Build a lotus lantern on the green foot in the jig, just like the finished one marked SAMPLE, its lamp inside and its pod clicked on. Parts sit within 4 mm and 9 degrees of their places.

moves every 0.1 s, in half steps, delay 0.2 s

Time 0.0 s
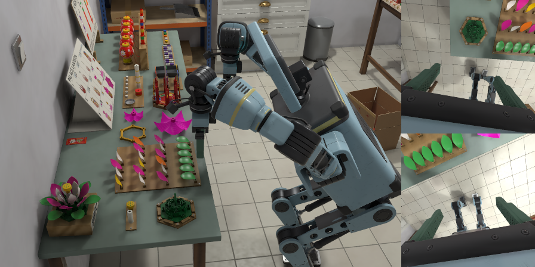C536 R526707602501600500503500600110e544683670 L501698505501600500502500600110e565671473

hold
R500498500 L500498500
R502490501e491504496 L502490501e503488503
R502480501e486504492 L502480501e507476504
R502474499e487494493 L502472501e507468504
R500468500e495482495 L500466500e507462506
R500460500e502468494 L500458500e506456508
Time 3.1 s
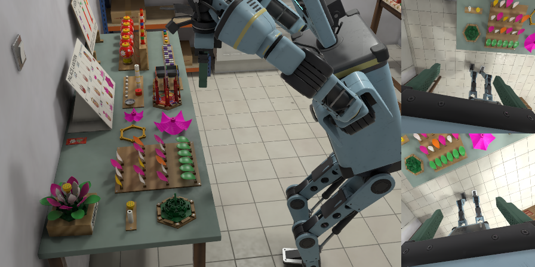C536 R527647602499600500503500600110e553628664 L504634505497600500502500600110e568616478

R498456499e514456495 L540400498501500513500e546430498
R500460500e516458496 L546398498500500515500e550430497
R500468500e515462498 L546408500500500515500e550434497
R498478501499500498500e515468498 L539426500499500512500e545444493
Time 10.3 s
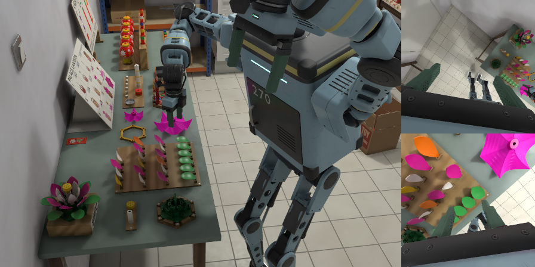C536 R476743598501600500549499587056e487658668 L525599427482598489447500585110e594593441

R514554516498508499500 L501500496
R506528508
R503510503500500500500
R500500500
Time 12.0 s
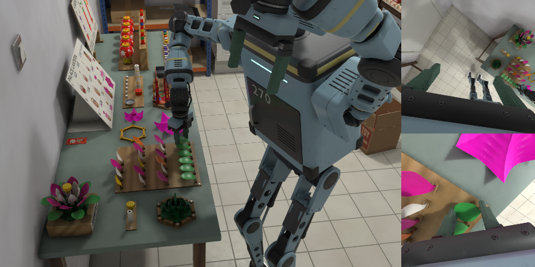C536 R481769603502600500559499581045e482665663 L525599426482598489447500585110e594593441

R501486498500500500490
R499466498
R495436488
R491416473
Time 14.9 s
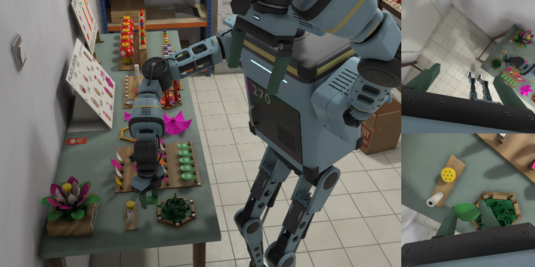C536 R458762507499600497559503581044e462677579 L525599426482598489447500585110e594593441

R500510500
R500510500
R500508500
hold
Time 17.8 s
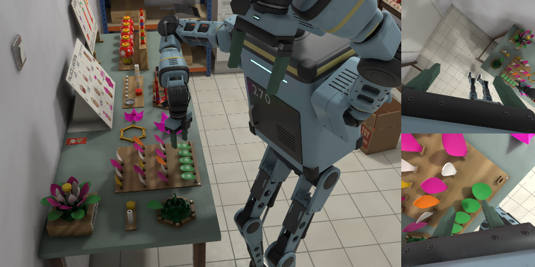C536 R480756585501600499559500581054e474665653 L525599426482598489447500585110e593593441

R500510506
hold
hold
R500518500
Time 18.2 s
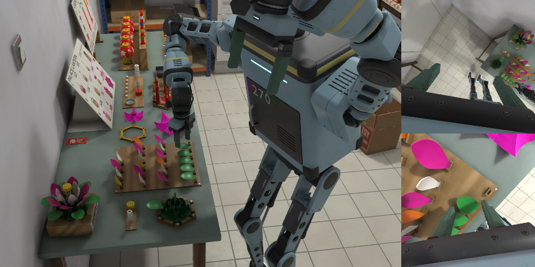C536 R482762592501600500559499581054e477666657 L525599426482598489447500585110e593593441

R500536500499498498500
R501536498
R500526500498500499460
R500514500500500500460
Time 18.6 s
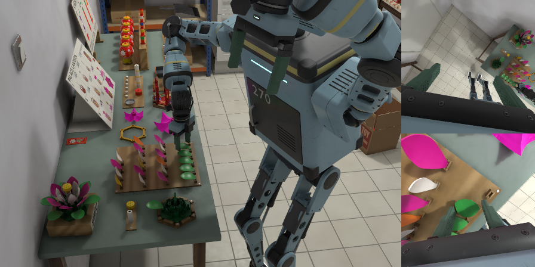C536 R483766592502600500558499581054e476668656 L525599426482598489447500585110e594593441

R500506500500500500460
R500502500500500500490
R500500500500500500490
R500484500500500500490
R499464498
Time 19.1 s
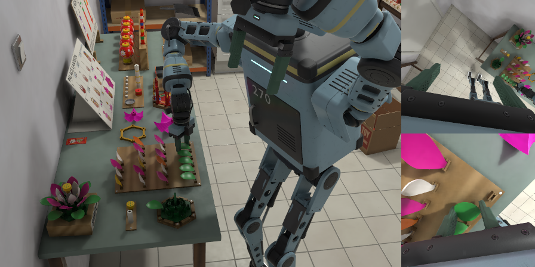C536 R482769592502600500558499581044e475669655 L525599426482598489447500585110e593593441

R495432486500498500500e505472512
R494410467500492500500e496468501
R489418431500480500500
R486442397500470500500
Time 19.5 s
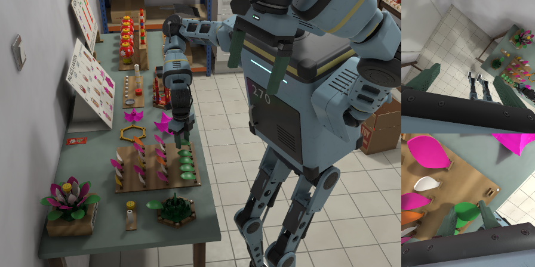C536 R482761591502600499558499581044e476666657 L525599426482598489447500585110e594593441

R483464376499464502500
R485478368499460502500e431498370
R485486368498460501500
R485486368498460501500
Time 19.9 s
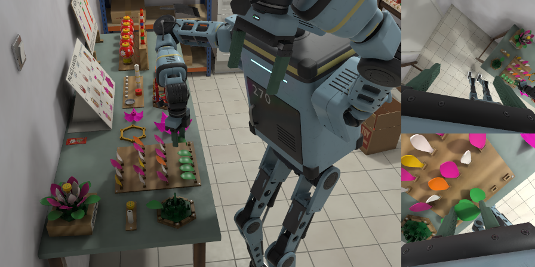C536 R479747571502600499541500591044e466664642 L525599426483598489447500585110e594593441

R485486368498460499500
R486486366498460501500
R485486368498460501500e495494379
R485486370498460501500e505494381
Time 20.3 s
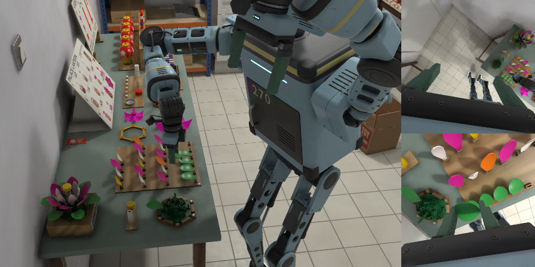C536 R476744539502600499508501600044e456664607 L525598426482598489447500585110e593593441

R483486367496458501500e514498384
R487494368498460499500
R486512372498464501500
R487538385498470501500
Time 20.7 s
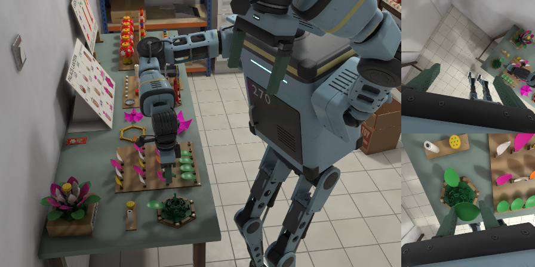C536 R473742514502600498481502598044e458663587 L525599426483598489447500585110e593593441

R491572425498482501500
R495596465498492501500
R496588493
R496562501
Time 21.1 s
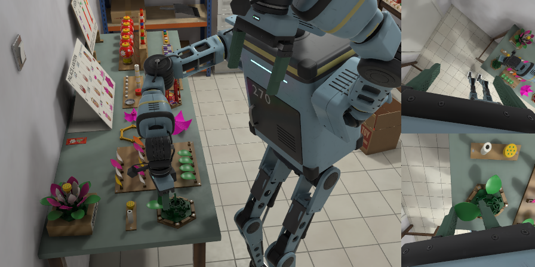C536 R471749490503600498460503592044e467670565 L525599425483598489447500585110e594593441

R497532503
R499512502500500500500
R499502502
hold
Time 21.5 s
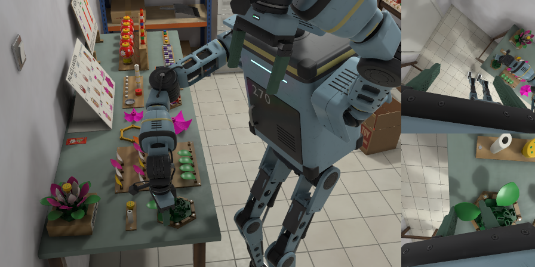C536 R471763489502600497459504591044e470678562 L525599426482598489447500585110e593593441

hold
hold
R503502511499500502500
R507502520501502504500
R506504518
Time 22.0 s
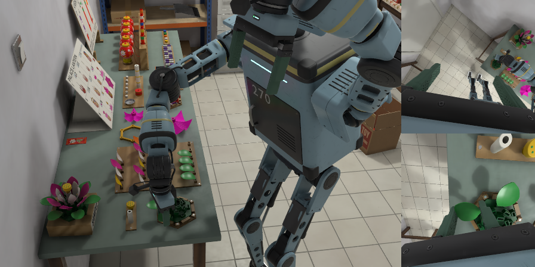C536 R471763490502600497459504591044e470678562 L525599426482598489447500585110e594593441

R502506507
R500510500
R501510498
R500508500
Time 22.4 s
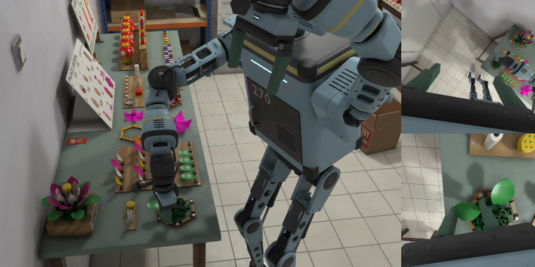C536 R471764493500600497460503592044e469678565 L525599426482598489447500585110e594593441

hold
hold
hold
R500504500
R500510500500500500510
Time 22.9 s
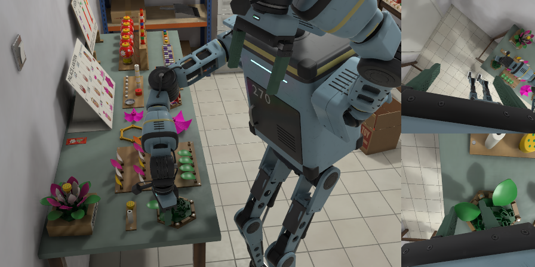C536 R472765492500600497460503592044e469679564 L525599426482598489447500585110e594593441

hold
hold
hold
R500494500
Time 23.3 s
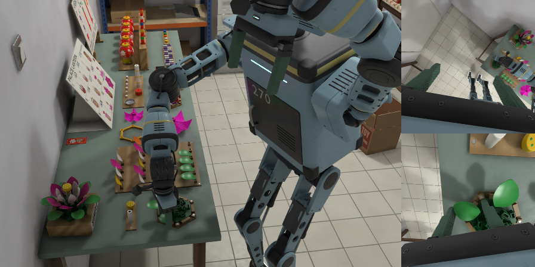C536 R471767493500600497460503592054e470680564 L525599426483598489447500585110e593593441

R500468500
R501438504
R503412521500504500500
R505408543500512500500
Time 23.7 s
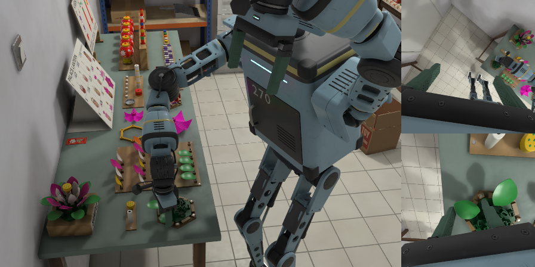C536 R472764492500600497460503592054e469678565 L525599426483598489447500585110e593593441

R509436577502526499500
R515476607502538499500e463470592
R517506622502544499500
R517518624502546499500
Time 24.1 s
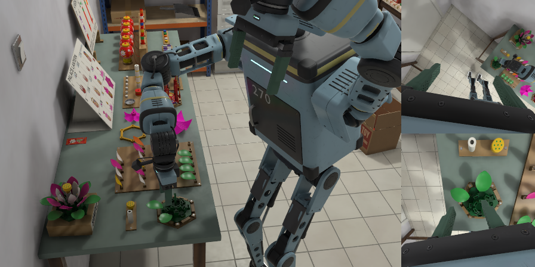C536 R473747501500600497469503595054e462667575 L525599426482598489447500585110e594593441

R519524625502546499500
R519526625503546497500
R519526623501546496500
R517526622501546498500
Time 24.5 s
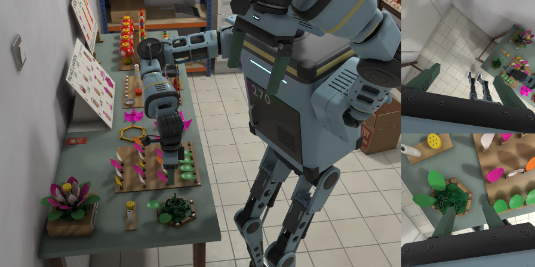C536 R476749528499600498502502600054e457666598 L525599426482598489447500585110e593593441

R518524621502546499500
R518524619502544499500
R519526617502540499500e536500607
R517526608502534499500e540496598
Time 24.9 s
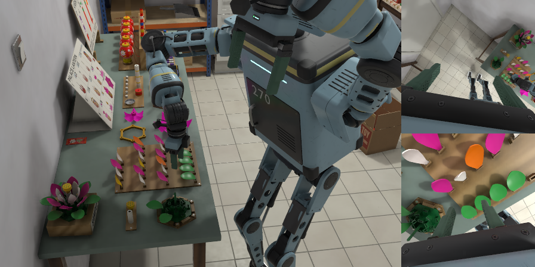C536 R480754554500600499536501593054e459669622 L525599426482598489447500585110e593593441

R512524586501522498500e538496576
R509522560500510500500
R504514530
hold
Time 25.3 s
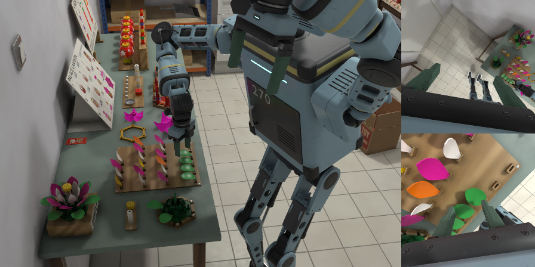C536 R483760577501600500557499582054e467669643 L525598426482598489447500585110e593593441

hold
hold
R500520500501500498500
R500538500499500496500
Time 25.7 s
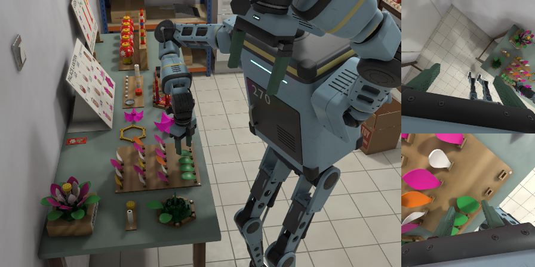C536 R484761580501600500558500581054e469669646 L525599426482598489447500585110e593593441

R500538500
R500526500498500499460
R500514500500500500460
R500504500500500500460
